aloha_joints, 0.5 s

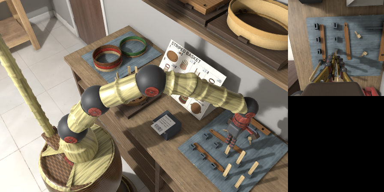R joints 44 36 18 66 0 60 -128, 548 -503 144, 0 0 -100, 99 -11 0, 5. Torso joints 205. Base. Camera -149 -652 1223, 44 47 -77, 70 -71 -3
[0.772, 0.630, 0.309, 1.155, -0.002, 1.042, -2.235, 0.03, 0.205, 0.000, 0.000, 0.000]

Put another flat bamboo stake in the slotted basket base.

[0.773, 0.618, 0.301, 1.155, -0.002, 1.062, -2.237, 0.00, 0.205, 0.000, 0.000, 0.000]
